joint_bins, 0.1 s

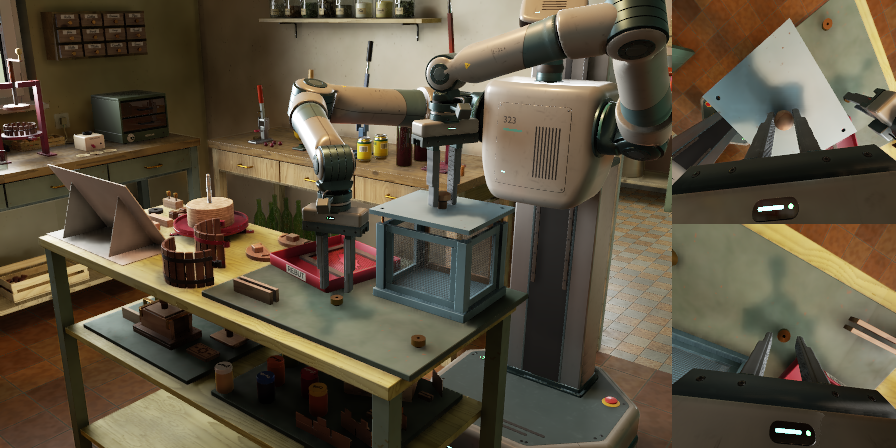R joints 100 28 -109 86 -80 76 -141, 675 -161 60, -1 0 -100, 28 -96 0, 44. L joints 126 12 -110 106 122 -71 145, 498 -19 229, 0 0 -100, 89 -46 0, 32. Torso joints 539. Base. Camera 1662 681 611, -72 -62 -31, -65 76 -1

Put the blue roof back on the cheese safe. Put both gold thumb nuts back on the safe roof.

128 128 128 128 128 128 128 87 127 128 127 128 127 129 128 30 128 128 128 128
